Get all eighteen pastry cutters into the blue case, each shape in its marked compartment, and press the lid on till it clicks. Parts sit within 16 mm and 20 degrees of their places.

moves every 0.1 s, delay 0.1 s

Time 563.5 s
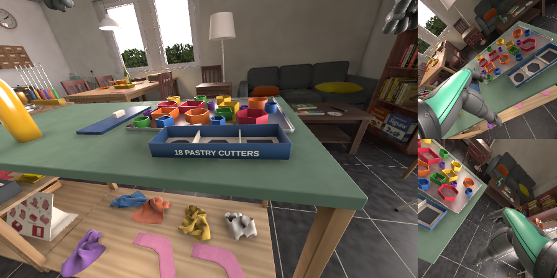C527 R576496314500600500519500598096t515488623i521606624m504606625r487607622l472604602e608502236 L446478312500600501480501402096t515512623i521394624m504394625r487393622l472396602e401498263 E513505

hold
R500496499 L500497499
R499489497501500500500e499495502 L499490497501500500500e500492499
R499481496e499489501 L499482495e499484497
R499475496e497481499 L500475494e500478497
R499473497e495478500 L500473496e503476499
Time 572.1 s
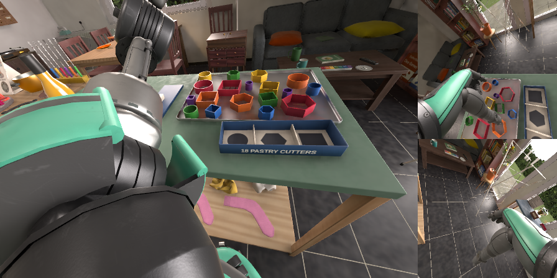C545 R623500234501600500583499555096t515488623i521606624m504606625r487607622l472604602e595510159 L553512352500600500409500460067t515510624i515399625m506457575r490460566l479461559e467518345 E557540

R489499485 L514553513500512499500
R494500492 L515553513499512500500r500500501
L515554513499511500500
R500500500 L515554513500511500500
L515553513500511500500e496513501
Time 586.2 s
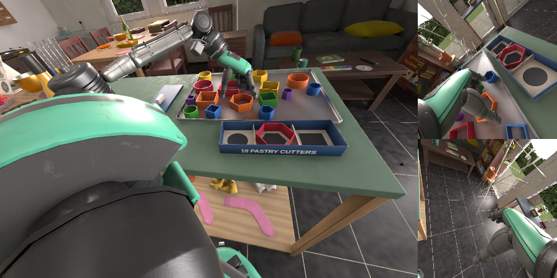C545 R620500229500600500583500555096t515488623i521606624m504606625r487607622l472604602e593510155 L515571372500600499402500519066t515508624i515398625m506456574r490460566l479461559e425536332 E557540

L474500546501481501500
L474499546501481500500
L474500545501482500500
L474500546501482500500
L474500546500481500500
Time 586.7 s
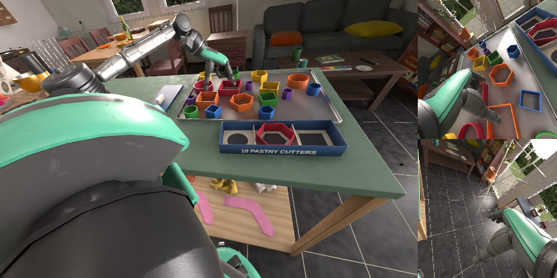C545 R620500229500600500583500555096t515488623i521606624m504606625r487607622l472604602e593510155 L500571396500600500401500484066t515508624i515398625m506456574r490460566l479461559e425535332 E557540

L474501546500481501500
L474502546501483501500
L476504543501486500500
L479508538501490500500
L484511529501495501500
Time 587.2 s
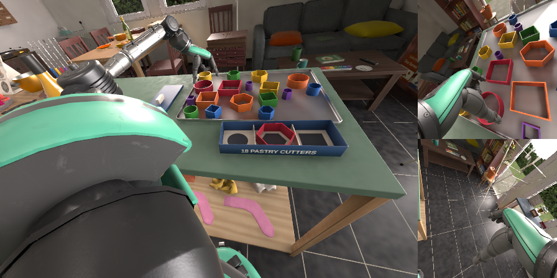C545 R620500229500600500583500555096t515488623i521606624m504606625r487607622l472604602e593510155 L487573419501600499410500457066t515508624i515398625m506456574r490460566l479461559e431536337 E557540

L491511516
L497509506
hold
L500501500
hold
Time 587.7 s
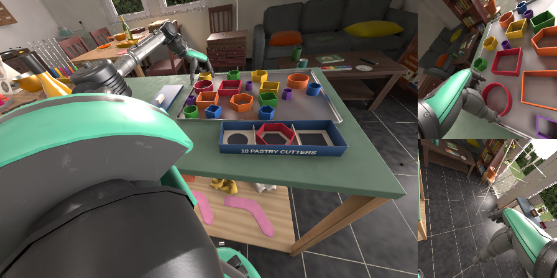C545 R620500229500600500583500555096t515488623i521606624m504606625r487607622l472604602e593510155 L484576424500600500410500456066t515508624i515398625m506456574r490460566l479461559e434537338 E557540

L500501500
hold
hold
hold
L499506500
L497512499t500496500i500503500
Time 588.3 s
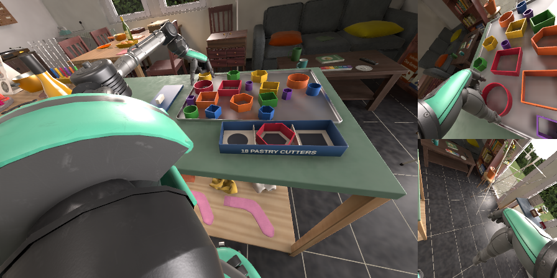C545 R620500229500600500583500555096t515488623i521606624m504606625r487607622l472604602e593510155 L484577424500600500410500456066t515508624i515398625m506456574r490460566l479461559e434537338 E557540

L498513499t500494500i500505500
L499510500i500505500
Lt500497501i500503501
Lt500493502i500508502m500500498r500500498l500500498
L500501500t500491502i500510502m500500497r500500497
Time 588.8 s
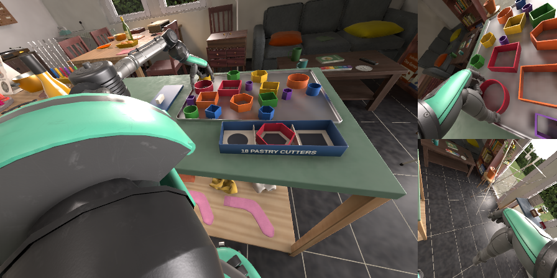C545 R620500229500600500583500555096t515488623i521606624m504606625r487607622l472604602e593510155 L483582424500600500410500456060t515504624i515402625m506456574r490460566l479461559e433537338 E557540

Ll501500497
L500500500m500500497r500500497
L500495500t500491501m500500497r500500497l501499498
L500489500m500500497l501500498
L501477497i501507501m500500497r500500497l500500498
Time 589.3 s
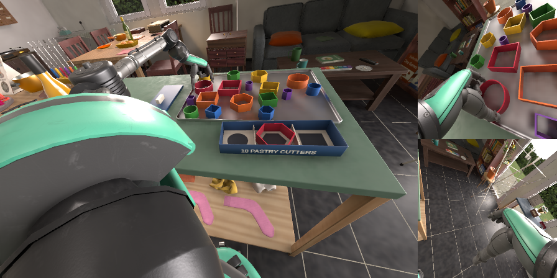C545 R620500229500600500583500555096t515488623i521606624m504606625r487607622l472604602e593510155 L483581424499600500410500456058t515503625i515404626m506456569r490460562l479460555e433537338 E557540

L503468492
L507472476500503500500m500500497r500499497l500500498
L512481459500507500500e475498485
L515490449500512500500m500500497r500499498l500499498
L516496447499516499500
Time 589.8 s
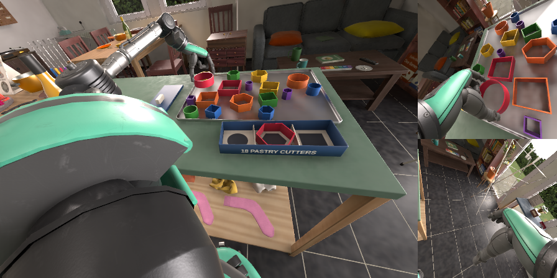C545 R620500229500600500583500555096t515488623i521606624m504606625r487607622l472604602e593510155 L487569411499600501407500462058t515503625i515403626m506456565r490459558l479460553e425535332 E557540

L517500447499519499500m500499498r500499498
L517501447499519500500
L517501447499519500500m500499499r499499499l500499499
L517500447499519500500
L517500446499519500500
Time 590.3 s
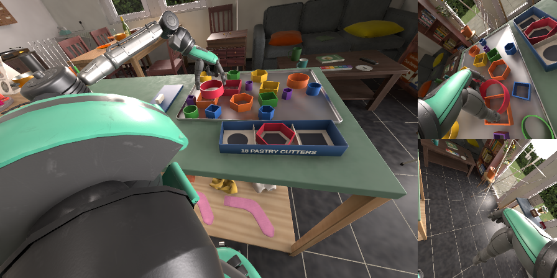C545 R620500229500600500583500555096t515488623i521606624m504606625r487607622l472604602e593510155 L496568384500600501400500495058t515503625i515403626m506455563r490458556l478459551e417534325 E557540

L517500446499519500500t501492501r500499499e494503494
L517500447499518499500e495504495
L517499447499518499500e497503497
L516500447499518500500
L516501448499518500500
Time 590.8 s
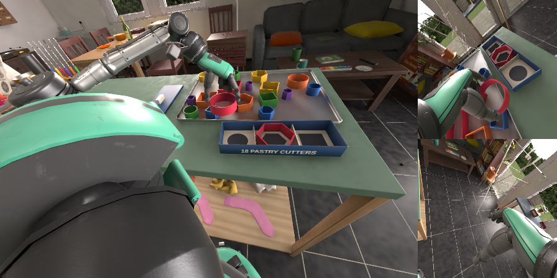C545 R620500230500600500583500555096t515488623i521606624m504606625r487607622l472604602e593510155 L506569355500600501404500527058t516502625i515403626m506455563r490457556l478458551e415535322 E557540

L515502454499514500500
L513503461499508500500
L509504474499504500500
L504505485
L502503494
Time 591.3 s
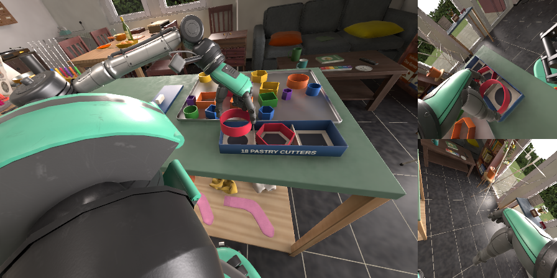C545 R620500229500600500583500555096t515488623i521606624m504606625r487607622l472604602e593510155 L512570336499600501410499544058t516502625i515403626m506455563r490457556l478458551e415535323 E557540

L501501498499500499500
hold
L500500500
hold
hold
hold
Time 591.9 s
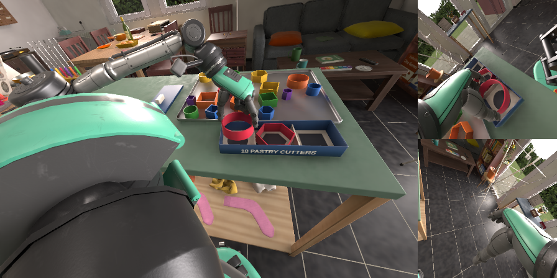C545 R620500229500600500583500555096t515488623i521606624m504606625r487607622l472604602e593510155 L513571335500600500410500544058t516502625i515403626m506455563r490457556l478458551e415535323 E557540

L499502499
L498504499
L498507499
L499509500
L500510500
L500511500t500494501i499506501
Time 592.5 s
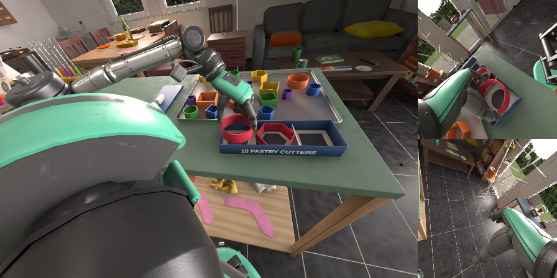C545 R620500229500600500583500555096t515488623i521606624m504606625r487607622l472604602e593510155 L512574335500600500410500544058t516502625i515403626m506455563r490457556l478458551e414535322 E557540

L500509499t500498500i500502500
L500506499t500501500i500499500
L500503500t500501500i501499500
Lt500502500i500498500
Lt500502500i500498500
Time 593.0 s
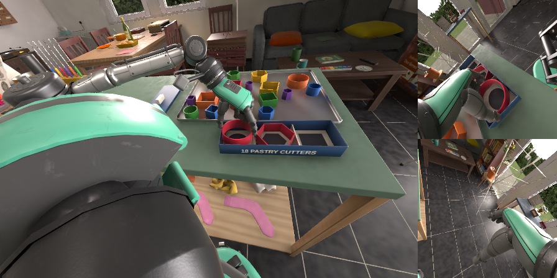C545 R620500229500600500583500555096t515488623i521606624m504606625r487607622l472604602e593510155 L512578334500600500410500544061t515504625i515401625m506455563r490457556l478458551e414535322 E557540

hold
Lt500501500i500499500m500501503r500501502l500501502
Lt500501500m500501506r500501504l500501503
L500497500t500501500i500499500r500502508l501503504
L500492500t500501500m500500506l501501505
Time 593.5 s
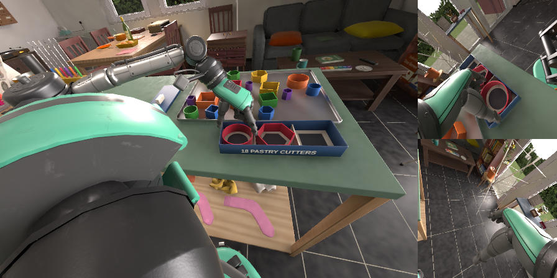C545 R620500229500600500583500555096t515488623i521606624m504606625r487607622l472604602e593510155 L512578334500600500410500544064t515507625i515399625m506456567r490459558l478459553e414534322 E557540

L500487507500498500500m500500506r500501503
L501484519500496500500r500500502l500500503
L501486528500492500500t500501500r500500502
L501492530500486500500l500500502e504504504
L501497528500483501500r500500502e502502502
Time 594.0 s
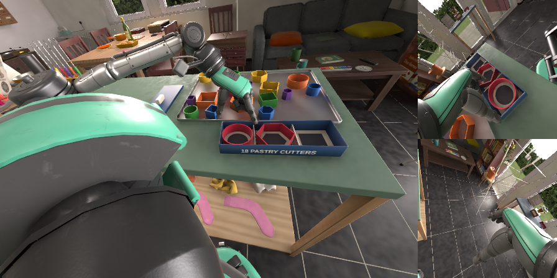C545 R620500229500600500583500555096t515488623i521606624m504606625r487607622l472604602e593510155 L512571343500600500407500536066t515508624i515398625m506456574r490460565l478461558e415535323 E557540

L501498526500482500500
L501499525501482500500l501500501
L501500525501482500500
L501500524500482500500
L500500524500481500500
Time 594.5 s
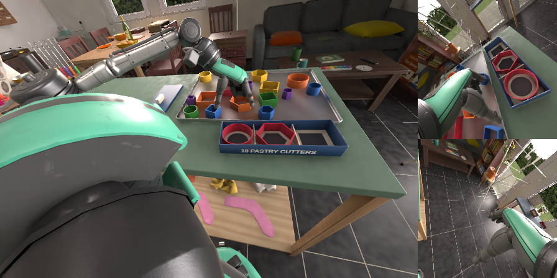C545 R620500229500600500583500555096t515488623i521606624m504606625r487607622l472604602e593510155 L513571357500600500400500503066t515508624i515398625m506456574r490460566l479461560e416534324 E557540

L501500524501481500500
L501500524501482500500
L501500524500482500500
L501499524500482500500
L500500524501482500500
